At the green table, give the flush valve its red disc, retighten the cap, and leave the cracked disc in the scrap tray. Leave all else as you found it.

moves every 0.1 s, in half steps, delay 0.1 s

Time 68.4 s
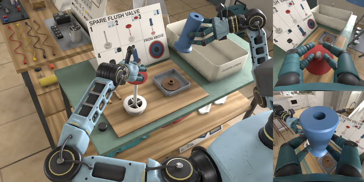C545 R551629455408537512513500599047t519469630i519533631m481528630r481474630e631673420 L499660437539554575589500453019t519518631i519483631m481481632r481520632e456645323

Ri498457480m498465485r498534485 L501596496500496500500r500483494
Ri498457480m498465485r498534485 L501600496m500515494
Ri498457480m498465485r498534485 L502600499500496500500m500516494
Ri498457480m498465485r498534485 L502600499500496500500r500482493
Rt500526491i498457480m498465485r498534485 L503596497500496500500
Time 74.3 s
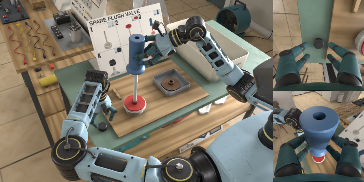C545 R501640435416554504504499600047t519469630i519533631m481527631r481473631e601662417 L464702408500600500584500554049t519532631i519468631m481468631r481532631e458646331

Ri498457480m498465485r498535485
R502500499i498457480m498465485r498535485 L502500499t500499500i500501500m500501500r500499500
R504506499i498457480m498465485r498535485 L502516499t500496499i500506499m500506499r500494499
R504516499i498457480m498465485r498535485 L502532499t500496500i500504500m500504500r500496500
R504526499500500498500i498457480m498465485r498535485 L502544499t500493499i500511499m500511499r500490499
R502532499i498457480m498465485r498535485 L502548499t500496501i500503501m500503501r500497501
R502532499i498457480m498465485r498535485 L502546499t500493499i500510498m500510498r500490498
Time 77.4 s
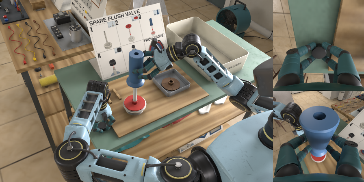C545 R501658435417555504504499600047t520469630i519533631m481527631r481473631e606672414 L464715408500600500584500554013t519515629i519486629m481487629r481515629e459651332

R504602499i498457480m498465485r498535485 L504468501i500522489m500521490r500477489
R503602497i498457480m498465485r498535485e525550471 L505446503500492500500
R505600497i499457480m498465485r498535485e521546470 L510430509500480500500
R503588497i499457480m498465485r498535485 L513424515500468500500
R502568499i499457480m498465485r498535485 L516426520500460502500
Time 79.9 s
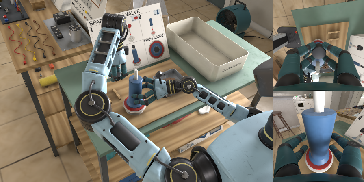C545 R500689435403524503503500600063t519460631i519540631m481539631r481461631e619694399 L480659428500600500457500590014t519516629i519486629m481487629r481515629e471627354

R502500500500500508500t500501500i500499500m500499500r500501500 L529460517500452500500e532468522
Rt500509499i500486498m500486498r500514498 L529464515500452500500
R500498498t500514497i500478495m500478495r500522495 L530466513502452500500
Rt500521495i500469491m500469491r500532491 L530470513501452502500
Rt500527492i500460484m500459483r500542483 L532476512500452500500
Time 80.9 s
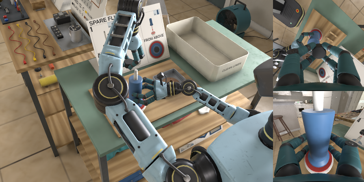C545 R499689435402519503504500600047t519468630i519532630m481532631r481468631e619695398 L493649434500600500407500538014t519516629i519486629m481487629r481515629e482618363

R502514499 L534514504500460500500
R502522499 L528520503500470500500t499489496i501521489m501520490r501477488
R502524499 L518520502500480500500
hold
hold
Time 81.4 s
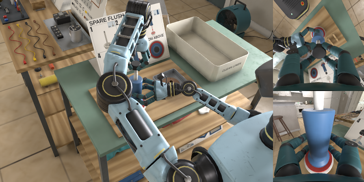C545 R499690435402518504504500600047t519469630i519532631m481532631r481468630e619695397 L498652435499600500402499517014t519516629i519486629m481487629r481515629e483618363

L500502500500498498500
L500502502
hold
hold
L501504502
L501510502
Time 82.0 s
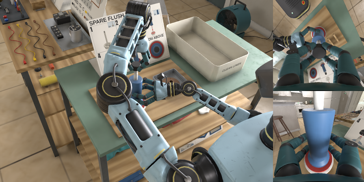C545 R499690435402518504504500600047t519469630i519532631m481532631r481468630e619695397 L499652435500600500401500516014t519516629i519486629m481487629r481515629e483618363

L501516502
L500518502
L500520500
L500518500500504500500i501520490m501519490r501478489
L500514500500518500500t499489496i501519491m501518491r501479490
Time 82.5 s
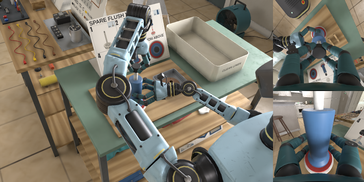C545 R499690435402518504504500600047t519469630i519532631m481532631r481468630e619695397 L499655435500600500401500517014t519516629i519486629m481487629r481515629e482620363

L500508502500540500500t499490496i501519491m501518491r501480490
L500504500500568500500t499490497i501518492m501517492r501480490
L500504500500594500500t499491497i501518492m501517493r501480491
L500504500500616500500i501518492m501516493r501480491
L500504500500630500500
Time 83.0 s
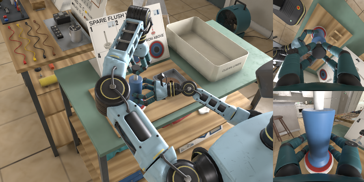C545 R500690435402518504504500600047t519469630i519532631m481532631r481468630e619695397 L499657435500600500412500547014t519516629i519486629m481487629r481515629e482621363

L500504500500638500500i501517492m501516492r501481491
L500504498500640500500i501517492m501516492r501481491
L498504500500640500500i501517493m501516493r501481491
L498504500500642500500i501517492m501516493r501481491
L498504500500642500500i501517492m501516493r501481491
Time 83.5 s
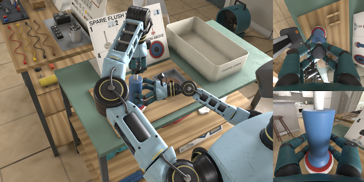C545 R500690435402518504504500600047t519469630i519532631m481532631r481468630e619695397 L499657435500600500488500599014t519516629i519486629m481487629r481515629e481622363

L498504500500642500500
L498504500500640500500
L498504500500640500500
L498504500500642500500
L498504501500642500500
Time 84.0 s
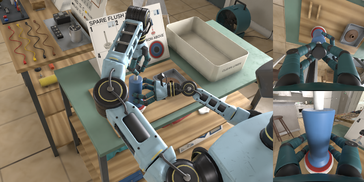C545 R500690435402518504504500600047t519469630i519532631m481532631r481468630e619695397 L498657435500600500577500564014t519516629i519486629m481487629r481515629e481623364

L498504501500642500500
L498504501500640500500
L498504501500640502500
L498504501500642502500
L500504502500642500500
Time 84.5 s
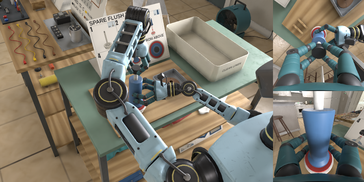C545 R500690435402518504504500600047t519469630i519532631m481532631r481468630e619695397 L498657435500600500595500469014t519516629i519486629m481487629r481515629e481624364

L500504502500636500500t500493498i501513495m501512495r501485494
L500504502500610500500t500498499i500504498m500504498r500495498
L500504502500576500500t500501500i500499500m500499500r500501500
L498504501498538500500t500503500i500497500m500497500r500503500
L498504501498506500500t500505500i500496500m500495500r500505500
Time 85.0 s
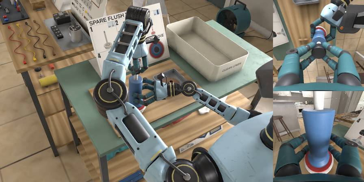C545 R500690435402518504504500600047t519469630i519532631m481532631r481468630e619695397 L498657435500600501539501408016t519517629i519484630m481486629r481516629e481624364

L498504500500466500500t499512501i500488501m500486501r500511501
L500502500500430500500t499514501i500486501m500486501r500513501
L500500500500400500500t500508501i500490501m500490501r500509501
L500500500500380500500t500502501r500504501
L500500500500370500500i500499501
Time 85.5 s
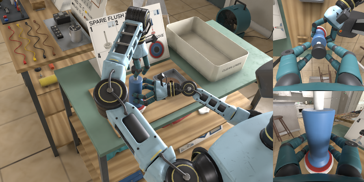C545 R500690435402518504504500600047t519469630i519532631m481532631r481468630e619695397 L498657435500600500561500421043t518531630i519472631m481472630r481528630e481624364

L500500498500366500500
L500500500500366500500
L500502500500366500500
L500502500500364500500e500490498
L500500500500364500500
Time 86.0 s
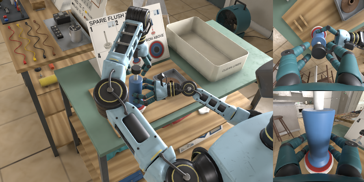C545 R500690435402518504504500600047t519469630i519532631m481532631r481468630e619695397 L498657435500600500600500503043t518529631i519471631m481471631r481529631e481624364

L500500502500364500500
L500500502500364500500
L500502502500364500500
L500502500500366500500
L500500500500366500500
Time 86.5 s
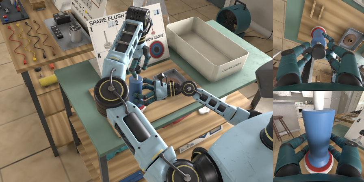C545 R500690435402518504504500600047t519469630i519532631m481532631r481468630e619695397 L498657435500600500545500590043t518529631i519471632m481471631r481529631e481622364

L500500500500366500500
L500500502500364500500
L500502502500364500500
L500502502500364500500
L500502500500364500500
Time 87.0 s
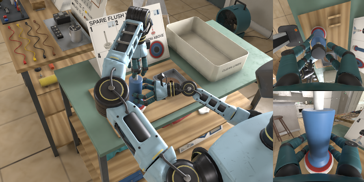C545 R500690435402518504504500600047t519469630i519532631m481532631r481468630e619695397 L498657435500600500460500592043t518529631i519471632m481471631r481529631e481622363

L500500500500364500500
L500500500500364500500
L500500502500364498500
L500502502500366498500t500499500i500501500r500499500
L498502500500372498500t500495499i500508498m500506499r500493499
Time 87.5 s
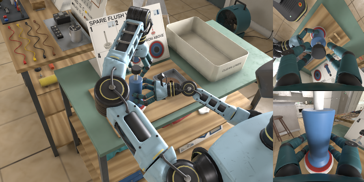C545 R500690435402518504504500600047t519469630i519532631m481532631r481468630e619695397 L499657435499600500402499518043t518529631i519471632m481471631r481529631e481621363

L498500500500384500500t500495500i500506500m500504501r500495500
L500500500498408500500t500488500i500511500m500511501r500489500
L500500502498434500500t500496500i500506499m500506500r500493499
L500502502500462500500t500486495i500521492m500521492r500478492
Lt500498499i500503499m500504499r500497499
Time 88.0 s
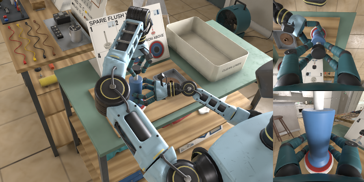C545 R500690435402518504504500600047t519469630i519532631m481532631r481468630e619695397 L498657435500600500417500445024t518520631i519480631m481479631r481520631e482621363

Lt500489497i500515495m500515495r500486495
Lt500483494i500525489m500523490r500476489
Lt500479491i500532483m500530484r500469483
Lt500483492i500528485m500526486r500473485
Lt499485494i500524488m500523489r500476489
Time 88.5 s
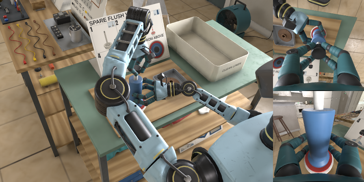C545 R500690435402518504504500600047t519469630i519532631m481532631r481468630e619695397 L498658435500600500421500439012t519514629i519486629m481486629r481514629e481621363

Lt499489496i500521491m500518492r500480491
L496500501t499490497i500518493m500516494r500483493
L496502501t499492497i500516493m500514494r500484493
Lt499493498i500515494m500513495r500486495
Lt499494498i500513495m500511496r500488496
Lt499495499i500511496m500509497r500490497
Lt499496499i500510497m500508498r500491497
Lt499497499i500509497m501507498r500492497
L498502501500514500500t499498499i501507498m501505498r501494498
L498504501500538500500i501506498m501504499r501495499
L498504501500570500500t499499500i501505498m501503499r501496499
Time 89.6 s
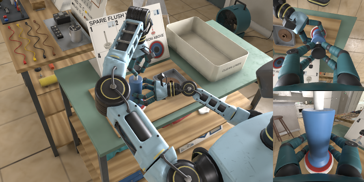C545 R500690435402518504504500600047t519469630i519532631m481532631r481468630e619695397 L498657435500600500420500440015t519515630i519484631m481485630r481515630e482621363

L496504501500600500500i501506498m501503499
L496504501498622500500i501506498m501504499r501495498
L498504501498632500500i501506498m501504498r501495498
L498504501500638500500
L498504501500638500500i501506498m501503499r501497499
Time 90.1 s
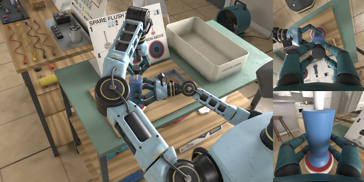C545 R500690435402518504504500600047t519469630i519532631m481532631r481468630e619695397 L498657435500600500400500503016t519515630i519483631m481484631r481515630e482621363

L498504501500638500500i501505498m501503499r501497499
L498504501500638500500i501506498m501503499r501497499
L498504501500638500500i501506498m501504499r501497499
L498504501500638500500
L498504501502636500500i501506498m501504499r501496499
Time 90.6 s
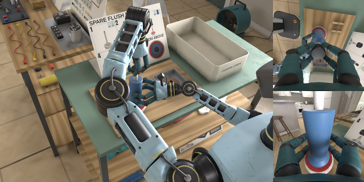C545 R500690435402518504504500600047t519469630i519532631m481532631r481468630e619695397 L498658435500600500457500590016t519515630i519483631m481484630r481516630e482623364

L498504501502636500500
L496504501500636500500
L496504501500638500500
L498504501500638500500
L498504501500638500500
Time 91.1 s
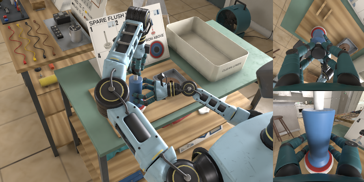C545 R500690435402518504504500600047t519469630i519532631m481532631r481468630e619695397 L498658435500600500542500591016t519515631i519483630m481484630r481516630e482623364

L498504501500638500500
L497504503500636500500
L497504503500636500500i501506498m501503499r501495498
L498504501500638500500i501506498m501503499r501495498
L498504501500638500500i501506498m501503499r501495498
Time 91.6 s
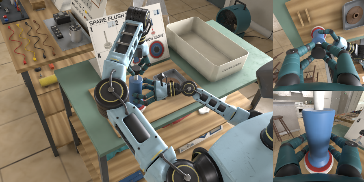C545 R500690435402518504504500600047t519469630i519532631m481532631r481468630e619695397 L498658435500600500599500516016t519516631i519484630m481485630r481516631e482624364

L498504501500638500500i501506498m501503499r501494498
L498504501500638500500t499497499i501507498m501504499r501493498
L498504501500638500500t499496499i501507498m501504499r501493498
L498504501500620500500t500498499i501504499m501502499r501496499
L498504501500590500500t500501500i500499500m500499500r500501500
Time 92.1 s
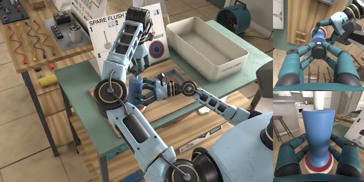C545 R500690435402518504504500600047t519469630i519532631m481532631r481468630e619695397 L498658435500600500567500426016t519516631i519485630m481485630r481517630e481625364

L498504501500554500500t500502500i500498500m500497500r500502500
L498504501500520500500t500504500i500496500m500495500r500504500
L498504501500484500500t499512500i500489500m500488500r500511500
L498502500500448500500t499514500i500486500m500486500r500514500
L500502500500414500500t499512500i500490500m500490501r500511500e499492496
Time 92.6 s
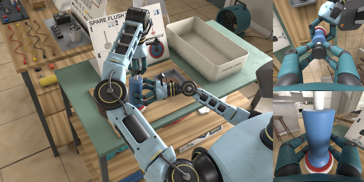C545 R500690435402518504504500600047t519469630i519532631m481532631r481468630e619695397 L498658435500600500539500408030t519524631i519478631m481478630r481523631e481625364

L500500500500388500500t500504500i500496500m500495501r500504500
L500500500500374500500t500499501m500499501
L500500502500368500500t500498500
L500500502500366500500t500498500
L500502502500364500500
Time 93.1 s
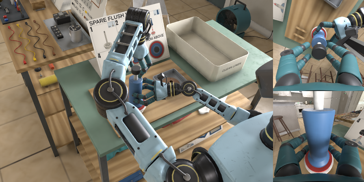C545 R500690435402518504504500600047t519469630i519532631m481532631r481468630e619695397 L498658435500600500590500457043t519530631i519471631m481471631r481530631e481624364

L500500500500364500500
L500502500500364500500
L500500500500366500500
L500502500500366500500
L500500500500366500500
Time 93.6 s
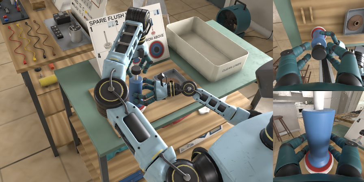C545 R500690435402518504504500600047t519469630i519532631m481532631r481468630e619695397 L498658435500600500587500550042t519529631i519471631m481471631r481530631e481623364

L500502500500364500500
L498502501500364500500
L498502501500364500500
L498500501500364500500
L500500500500364500500
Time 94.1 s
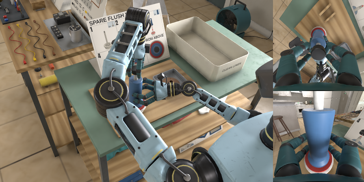C545 R500690435402518504504500600047t519469630i519532631m481532631r481468630e619695397 L498658435500600500507500600042t519529631i519471631m481471631r481530631e481623364

L500500500500364500500
L500500500500366500500
L500500502500366500500
L500502502500364500500
L500502502500364500500
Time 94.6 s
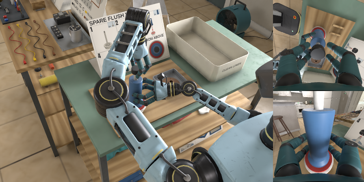C545 R500690435402518504504500600047t519469630i519532631m481532631r481468630e619695397 L498658435500600500422500562042t519529631i519471631m481471631r481530631e481622363

L500502500500364500500
L500500500500368498500t500498500i500502500m500503499r500498500e500490498
L500500500500376498500t500492498i500511498m500512497r500489498
L498500500500394498500t500490500i500510500m500511500r500490500
L498502500498420500500t500490501i500510501m500510501r500489501
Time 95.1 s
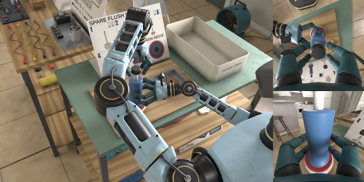C545 R500690435402518504504500600047t519469630i519532631m481532631r481468630e619695397 L498658435500600500404500472037t519527631i519473630m481474630r481528630e481621363

L498500501500448500500t500494499i500509498m500509498r500490498
Lt500485494i500523490m500523490r500476490
L500502502500490500500t500484492i500526487m500526487r500475487
Lt500491496i500517493m500515493r500487494
Lt500489496i500520491m500518492r500484493
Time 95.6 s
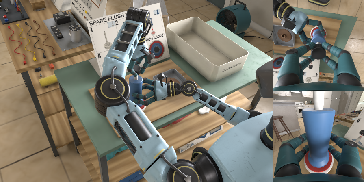C545 R500690435402518504504500600047t519469630i519532631m481532631r481468630e619695397 L498658435500600500421500438015t519516629i519484629m481486629r481514629e481621363

Lt499489495i500521490m500519491r500483492
L498500500500504500500t499488495i500522489m500520490r500481491
L498500500500526500500i500522490
L498500501500554500500
L498500501500586500500
L498500501500612500500
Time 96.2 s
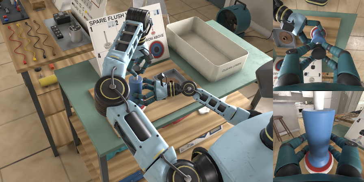C545 R500690435402518504504500600047t519469630i519532631m481532631r481468630e619695397 L498658435500600500412500453015t519516629i519484629m481486629r481514629e481621363

L498500501500628500500
L498500500500636500500
L496500499500638500500
L496500501500638502500
L496500501500638502500
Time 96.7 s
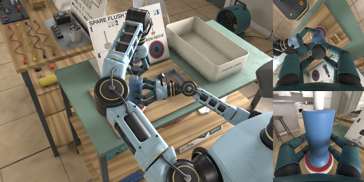C545 R500690435402518504504500600047t519469630i519532631m481532631r481468630e619695397 L498659435500600500405500532015t519515629i519484629m481486629r481514629e481622363

L496500501500638502500
L496500501500638500500
L496500501500638500500
L496500501500638500500
L496500501500638500500t500489496i500521490m500519491r500482492
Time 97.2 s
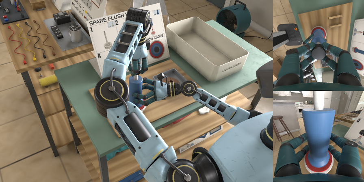C545 R500690435402518504504500600047t519469630i519532631m481532631r481468630e619695397 L499659435500600500475500597015t519515629i519484629m481486629r481514629e481623364

L496500501500638500500
L496500501500636500500
L495500503502636500500
L495500503502638500500
L495500503500638500500
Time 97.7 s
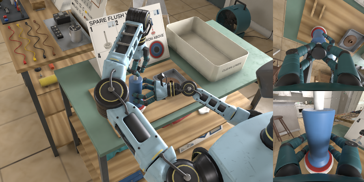C545 R500690435402518504504500600047t519469630i519532631m481532631r481468630e619695397 L498659435500600499566501575015t519515629i519485629m481486629r481514629e481624364

L497500503500638500500t499490496i500520491m500517492r500482492
L497500503500638500500
L497500503500638500500
L498500501500638500500
L500500502500638500500
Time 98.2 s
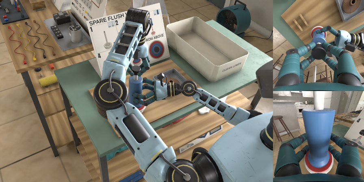C545 R500690435402518504504500600047t519469630i519532631m481532631r481468630e619695397 L498659435500600500599500486015t519516629i519485629m481487629r481514629e481625364

L500500502500638500500
L500500502500634498500t500492497i500515493m500513494r500486493
L500500502500608498500t500497499i500505498m500504498r500495498
L500500502500574500500t500501500i500499500m500499500r500501500
L500500502500536500500t500503500i500497500m500497500r500503500
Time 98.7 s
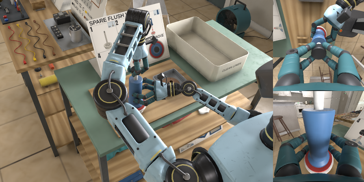C545 R500690435402518504504500600047t519469630i519532631m481532631r481468630e619695397 L498659435500600500547500412016t519517629i519485629m481487629r481515629e481625364

L500500502500504500500t500505500i500496500m500495500r500505500
L500500502500464500500t499511501i500489501m500487501r500511501
L500502500500430500500t499513501i500488501m500486501r500513501
L500502500500400500500t500507501i500491501m500490501r500509501
L498502500500380500500t500502501m500495501r500504501
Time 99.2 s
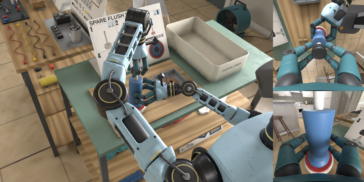C545 R500690435402518504504500600047t519469630i519532631m481532631r481468630e619695397 L498659435500600500549500413036t519527630i519475630m481476630r481525630e481625364

L498500500500370500500r500501501
L498500500500366500500e499492496
L500500500500366500500
L500500502500366500500
L500500502500364500500
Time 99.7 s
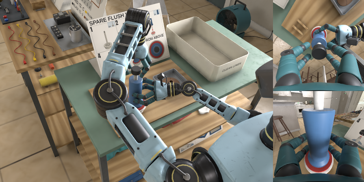C545 R500690435402518504504500600047t519469630i519532631m481532631r481468630e619695397 L498659435500600500599500484042t519529631i519471631m481471631r481529631e481624364

L500502502500364500500
L500502500500364500500
L500502500500364500500
L500500500500364500500
L500500500500366500500
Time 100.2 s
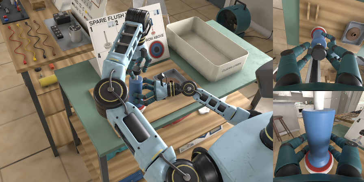C545 R500690435402518504504500600047t519469630i519532631m481532631r481468630e619695397 L498659435500600500568500573042t519529631i519471631m481471631r481529631e481624364

L500500500500366500500
L500502502500364500500
L500502502500364500500
L500502502500364500500
L500500500500366500500
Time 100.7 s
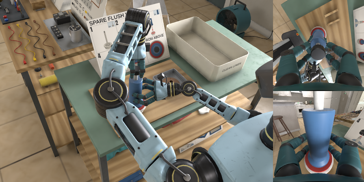C545 R500690435402518504504500600047t519469630i519532631m481532631r481468630e619695397 L498659435500600500469500595042t519529631i519471631m481471631r481529631e481623364

L498500500500364500500
L498500500500364500500
L500500500500364500500
L500500502500366500500
L500502502500366498500r500499500e502490500
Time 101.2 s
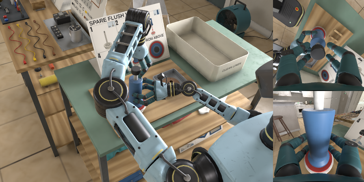C545 R500690435402518504504500600047t519469630i519532631m481532631r481468630e619695397 L498659435499600500407499537042t519529631i519471631m481471631r481529631e481623363

L500502502500372498500t500495499i500506499m500507499r500493499
L500500500500382498500t500495500i500504500m500504500r500495500
L500500500498408500500t500488500i500511500m500512500r500489500
L498500500500434500500t500495499i500507499m500507499r500493498
L498502500500462500500t500486495i500522493m500522493r500478492
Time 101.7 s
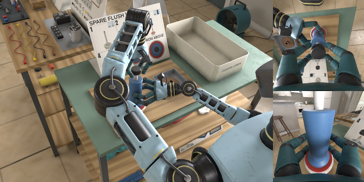C545 R500690435402518504504500600047t519469630i519532631m481532631r481468630e619695397 L498659435500600500412500452032t519523631i519476631m481476631r481523631e481621363

Lt500497500i500504500m500504500r500496500
Lt500495499i500508498m500507498r500494499
L500500502t500486495i500522491m500519492r500483493
Lt500478489i500534481m500532482r500470483
Lt500481491i500531483m500527485r500474486
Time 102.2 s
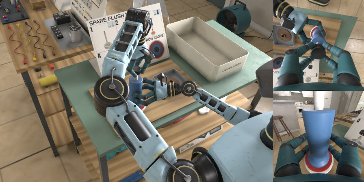C545 R500690435402518504504500600047t519469630i519532631m481532631r481468630e619695397 L498659435500600500421500438017t519516629i519483630m481486629r481513629e481621363

Lt499485493i500526486m500522488r500478488
L498500500500514500500t499488495i500522489m500518491r500482491
L498500500500538500500t499489496i500521490m500516492r500483492
L498500500500572500500i500520491r500484492
L498500500500602500500m500515493
